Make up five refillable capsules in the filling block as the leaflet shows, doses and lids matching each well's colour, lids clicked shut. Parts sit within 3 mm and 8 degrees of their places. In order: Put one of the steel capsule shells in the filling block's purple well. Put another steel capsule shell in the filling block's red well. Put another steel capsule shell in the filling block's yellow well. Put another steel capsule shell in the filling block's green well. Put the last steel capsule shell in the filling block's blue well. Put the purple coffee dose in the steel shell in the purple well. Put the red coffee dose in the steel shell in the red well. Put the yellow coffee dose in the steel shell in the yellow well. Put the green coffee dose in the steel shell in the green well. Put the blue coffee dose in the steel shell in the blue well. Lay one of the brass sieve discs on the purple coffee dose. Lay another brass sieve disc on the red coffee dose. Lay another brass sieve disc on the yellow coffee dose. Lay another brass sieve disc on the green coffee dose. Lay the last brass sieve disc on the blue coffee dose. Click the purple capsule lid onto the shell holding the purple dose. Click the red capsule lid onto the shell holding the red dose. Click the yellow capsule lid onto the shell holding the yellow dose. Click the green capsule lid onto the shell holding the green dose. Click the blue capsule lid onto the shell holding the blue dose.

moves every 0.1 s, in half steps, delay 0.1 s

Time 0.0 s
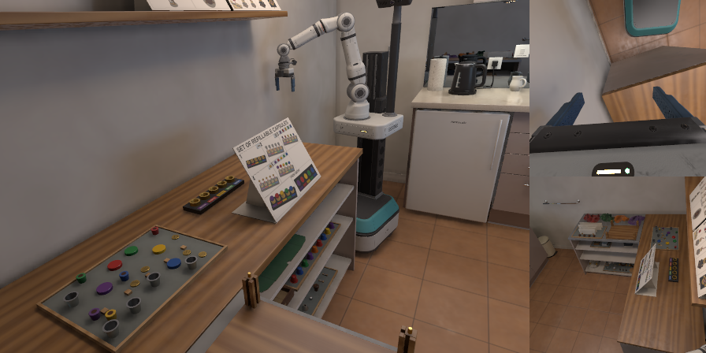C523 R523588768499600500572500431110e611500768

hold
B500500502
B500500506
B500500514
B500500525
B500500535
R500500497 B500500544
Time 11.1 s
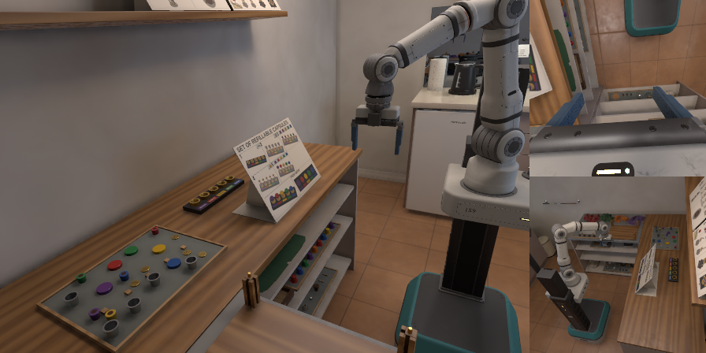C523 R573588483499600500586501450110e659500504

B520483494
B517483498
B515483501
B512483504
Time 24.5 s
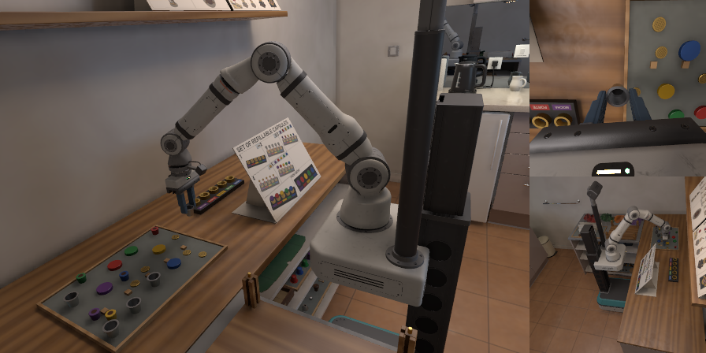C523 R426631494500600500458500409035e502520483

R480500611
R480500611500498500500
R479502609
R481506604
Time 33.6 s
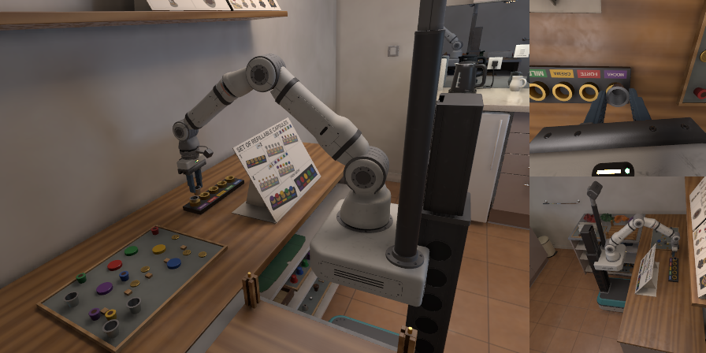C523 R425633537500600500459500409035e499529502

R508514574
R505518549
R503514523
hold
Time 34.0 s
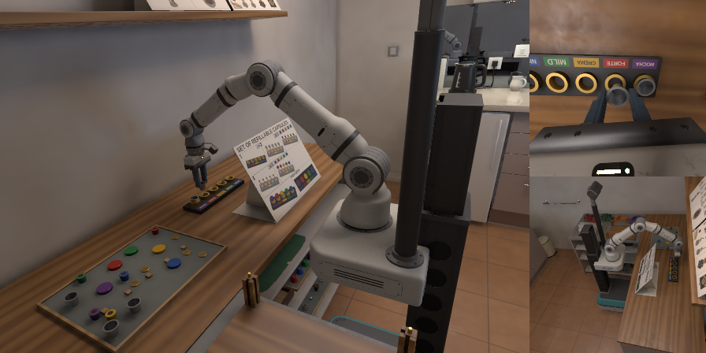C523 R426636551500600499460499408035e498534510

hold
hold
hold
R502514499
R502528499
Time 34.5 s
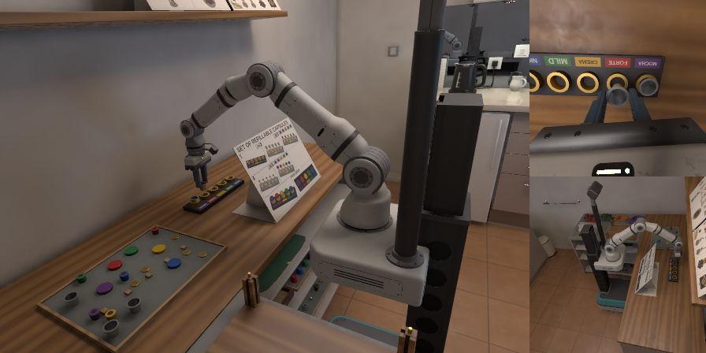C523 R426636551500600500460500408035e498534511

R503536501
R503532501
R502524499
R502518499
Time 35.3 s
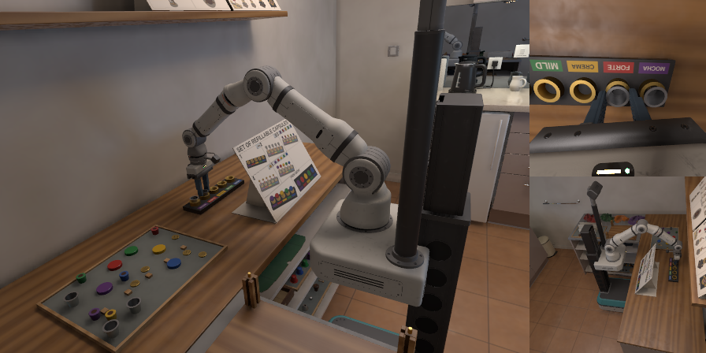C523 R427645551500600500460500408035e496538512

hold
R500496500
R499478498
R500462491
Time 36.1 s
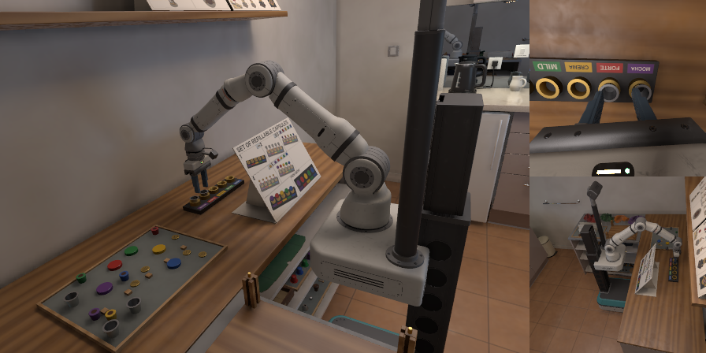C523 R426638545500600500460500408045e497533508

R486498379
R484498378500500500500
R485500380
R485500380
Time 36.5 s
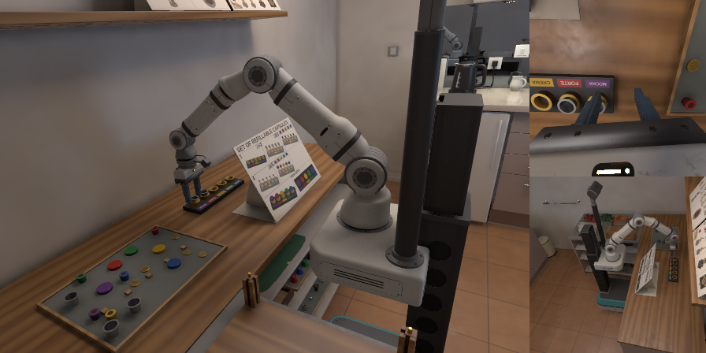C523 R423638521500600500460500408052e497529496

R486500379
R485498380
R485498380
R485500380
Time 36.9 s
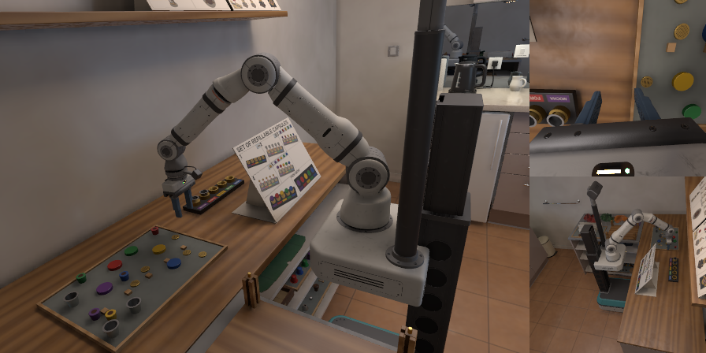C523 R420638500500600500460500408052e496527484

R485500380
R485500380
R485500380
R485500380
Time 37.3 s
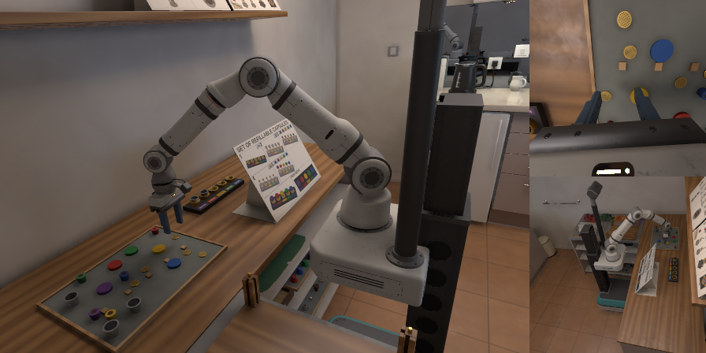C523 R416638473500600500460500408052e494527473

R485500380
R484500378
R484500378
R485500380
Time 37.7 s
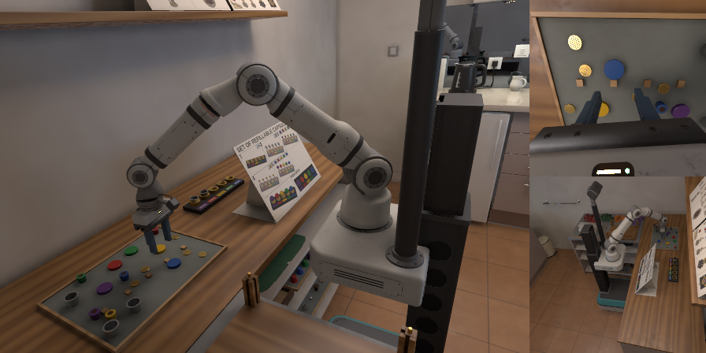C523 R413638449500600500460500408052e492531461

R485500380500498500500
R485500382
R485506385
R485510395
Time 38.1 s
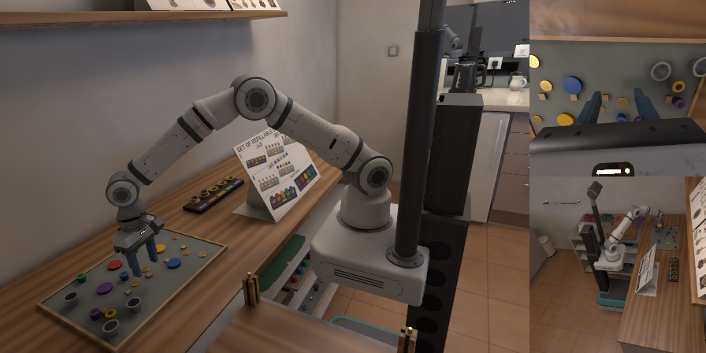C523 R410638425500600500460500408052e489537449

R489518420
R494520447
R497516477
hold
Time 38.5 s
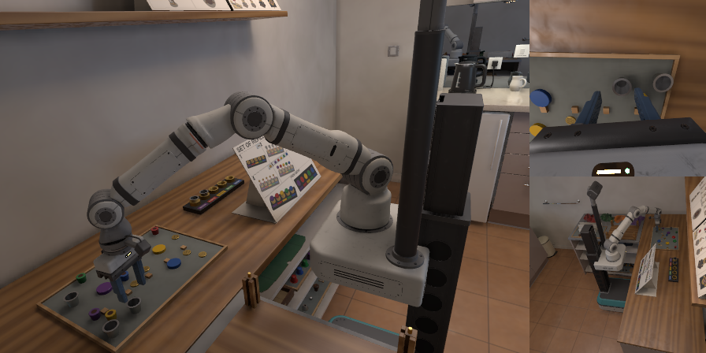C523 R408641408500600500460500408052e487545440

hold
hold
hold
R500514500
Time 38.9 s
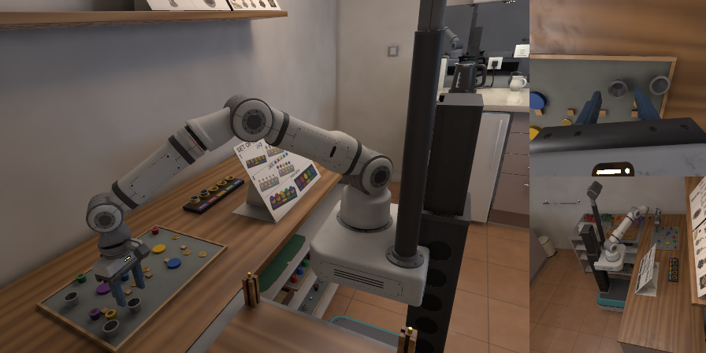C523 R408641407500600500460500408052e487546440

R498526501
R498532501
R498526501
R502520499
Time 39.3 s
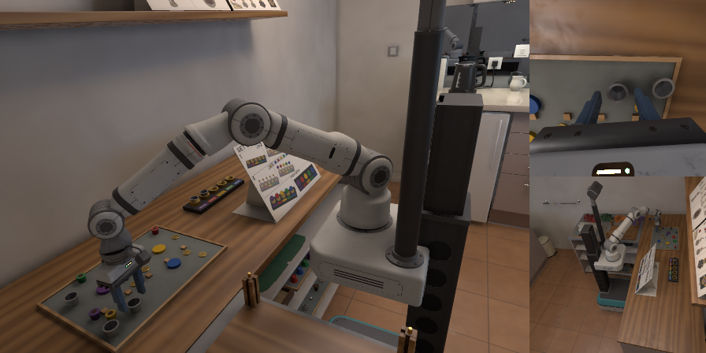C523 R407646407500600500460500408052e485547439

R502514499
hold
hold
R500500500500500500479
hold
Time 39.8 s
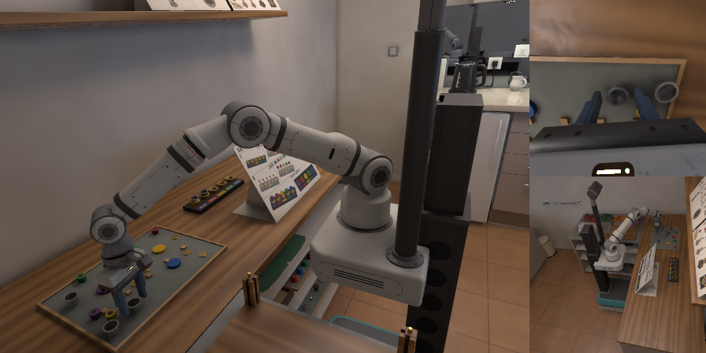C523 R408649407500600500460500408052e485549439

hold
hold
hold
hold
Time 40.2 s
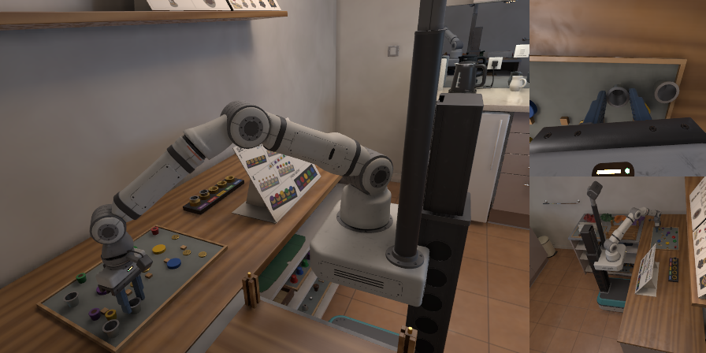C523 R408649407500600500460500408035e485549439

R500496500
R500478500500500500494
R499458503
R503434514
R507426532
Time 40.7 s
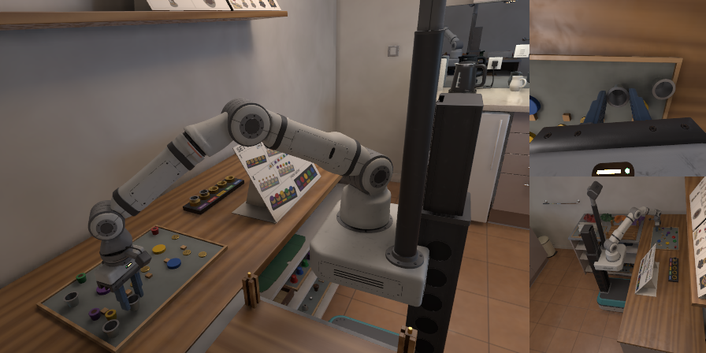C523 R407645407500600500460500408035e486547440

R513436565
R515460593
R518484612
R520494615
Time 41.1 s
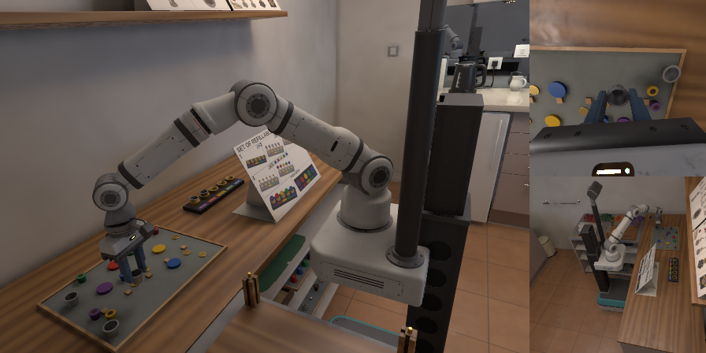C523 R410633419500600500461500408035e490537447

R523498616
R520498615
R518500616
R520500615
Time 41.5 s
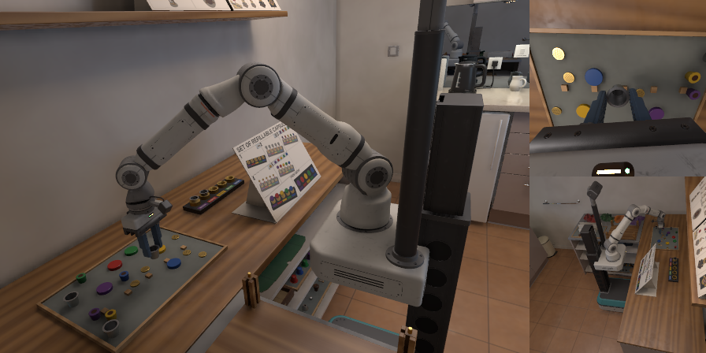C523 R414632442500600500461499408035e494529458

R521498617
R521498617
R518500616
R520500615
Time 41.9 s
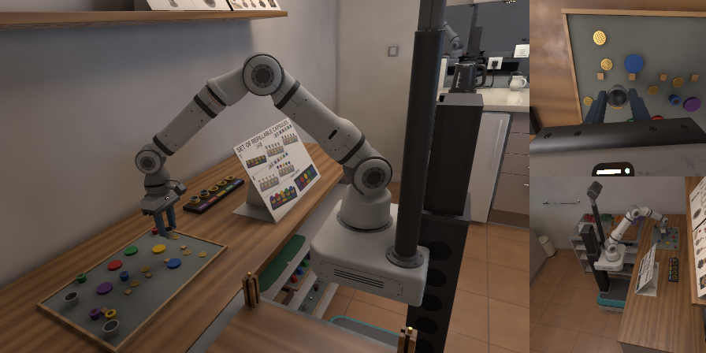C523 R417632465500600500461500408035e497525469

R520500615
R520498615
R520500615
R520500615
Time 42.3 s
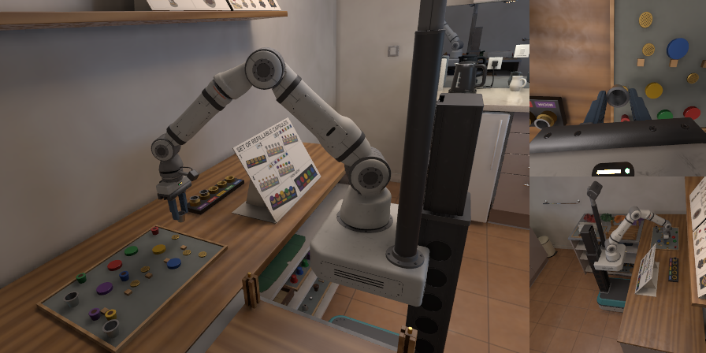C523 R421632486500600500461500408035e499523480

R520500615
R520500615
R520500615
R520500615
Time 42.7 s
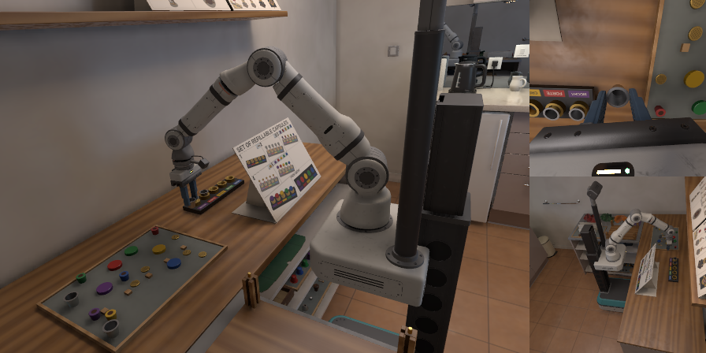C523 R425632512500600500461500408035e501524491

R518500616
R518500616
R520500615
R522500614
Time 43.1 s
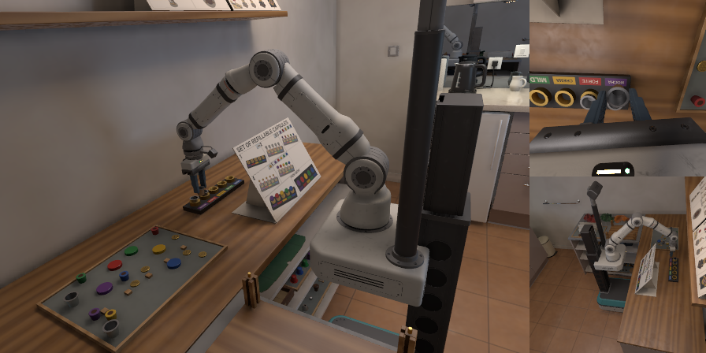C523 R429633535500600500461500408035e502526502

R519504609
R516510599
R514516576500500500500
R510518551
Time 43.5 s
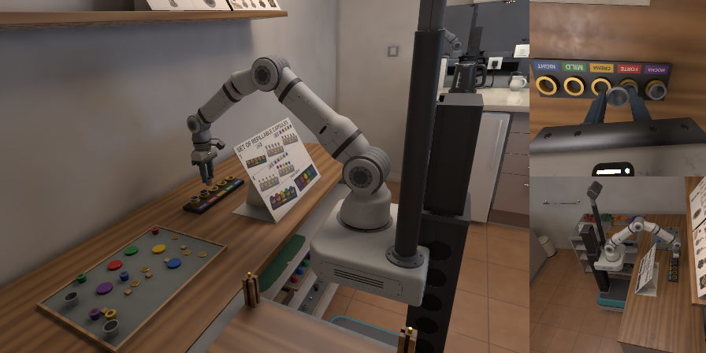C523 R433634557500600500460500408035e502531513

R504512525
hold
hold
hold
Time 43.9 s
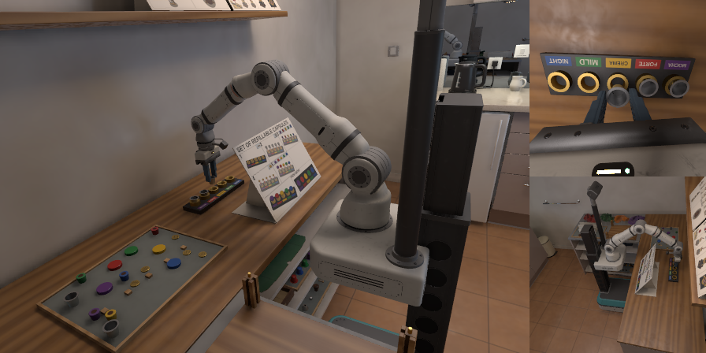C523 R434636564500600500461500408035e502534517

hold
R502514499
R502528499
R502538499
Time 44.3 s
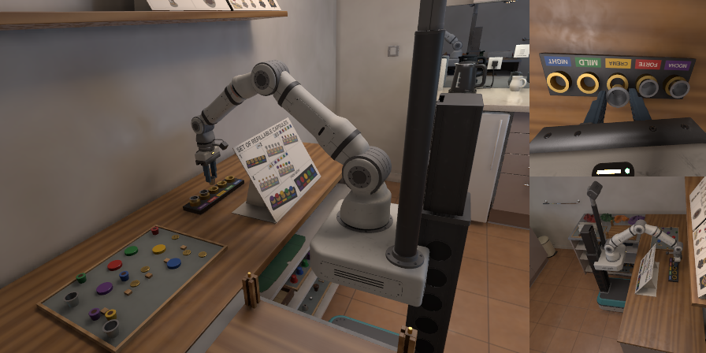C523 R434638564500600500461500408035e502535517

R502534499
R502526499
R502520499
R500514500
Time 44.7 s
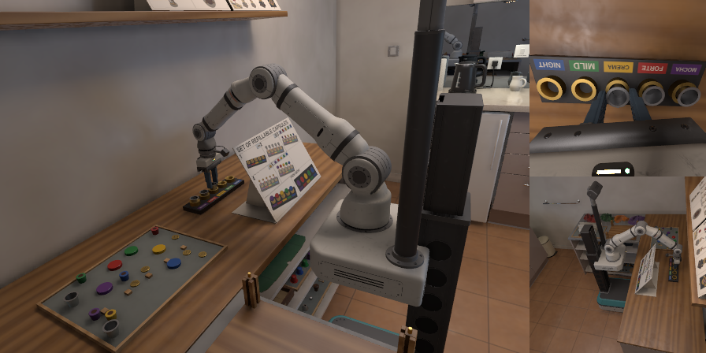C523 R434644564500600500461500408035e500537518

R500508500500500500510
R500502500500500500509
hold
hold
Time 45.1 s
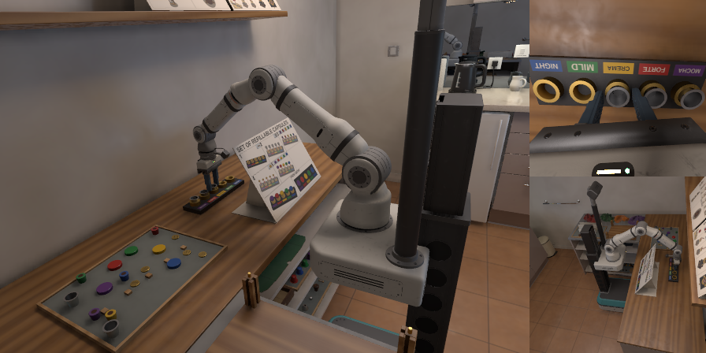C523 R434646564500600500461500408044e499538519

R500496500
R500480500
R499464494
R495458467
R489468434500500500508
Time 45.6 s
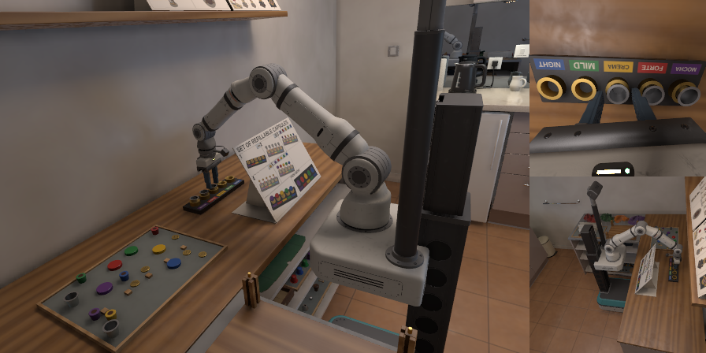C523 R434642563500600500460500408044e500537518

R482480406
R479492392
R478498386
R477498384
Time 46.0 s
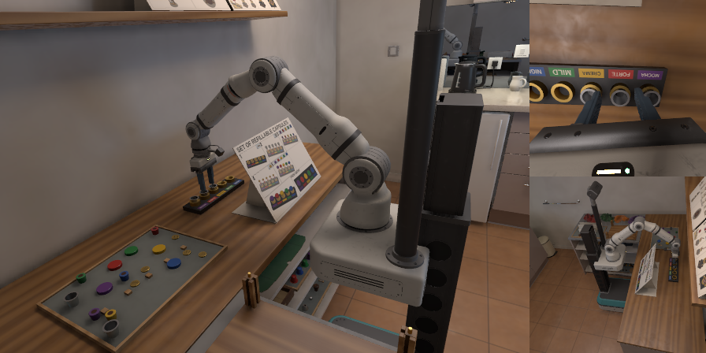C523 R431638547500600500461500408052e500530509

R479498383
R477498384
R479500383
R479500383
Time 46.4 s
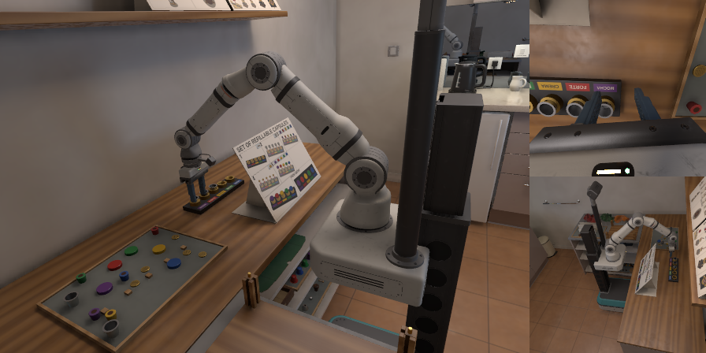C523 R427638524500600500461500408052e499527497

R477498384
R477500384
R477500384
R477500384500498500500
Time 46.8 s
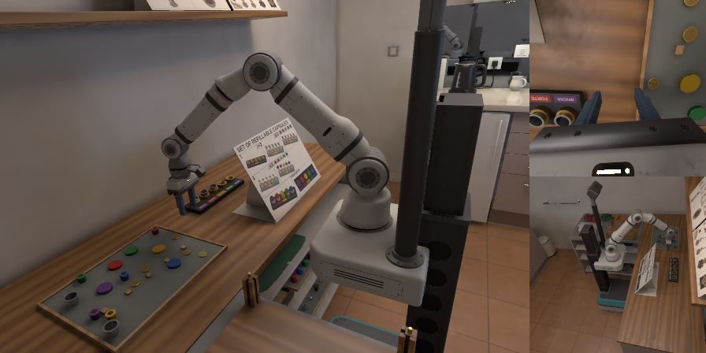C523 R422637500500600500461500408052e497526486

R477500384
R477500384
R478498386
R478498386
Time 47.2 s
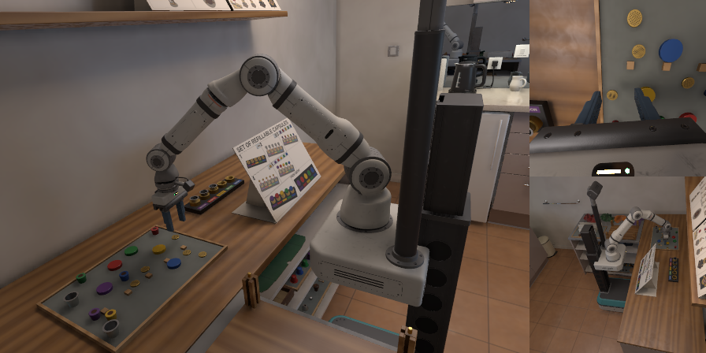C523 R417638477500600501461501408052e494527474

R477500384
R477502384
R477500384
R477500384
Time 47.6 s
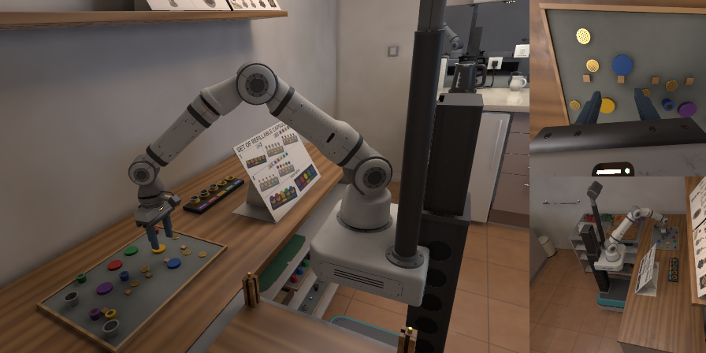C523 R413638454500600501461501408052e492531463

R477498384
R477500384
R477500384
R479500383498498501500
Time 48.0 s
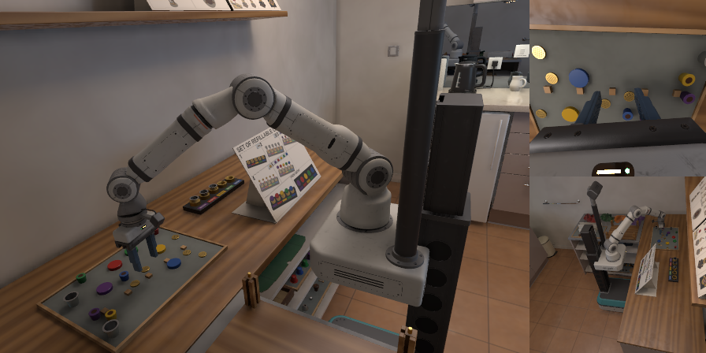C523 R408637430500600500461500408052e489537452

R479500383
R477502384
R478506390
R479512401
